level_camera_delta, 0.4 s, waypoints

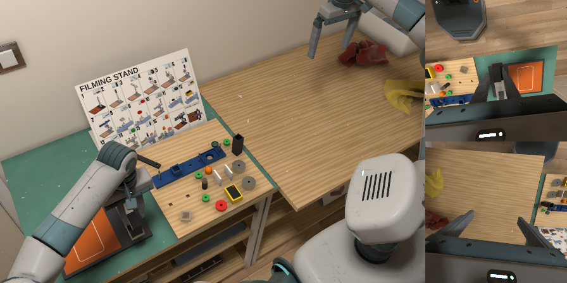R 400 775 1062, 0 100 0, -90 0 -44, 128. L -199 948 526, 0 100 0, -85 0 -53, 36. Camera 1123, 1 76 64, 100 -2 0

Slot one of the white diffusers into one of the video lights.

R500500500500500500500 L558480556500501500486
